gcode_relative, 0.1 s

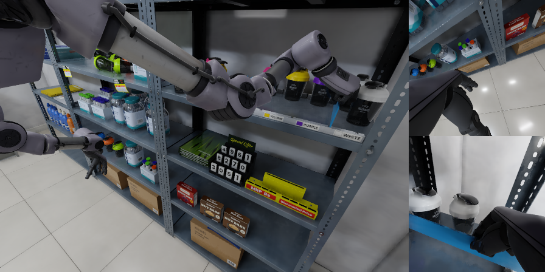R 592 -704 1331, 44 -16 -88, -20 -98 7, 0, tips 15 41 125, 21 54 126, 5 54 125, -12 43 56, -28 40 51. L 330 263 858, -50 0 -87, -85 -18 49, 96, tips 15 12 123, 26 -105 124, 5 -106 125, -16 -106 122, -40 -102 103. Base. Camera -137 -516 1529, 80 32 -50, 39 -92 3

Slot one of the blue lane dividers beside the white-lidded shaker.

T1 G91 G1 X4.5 Y-0.4 Z0.3
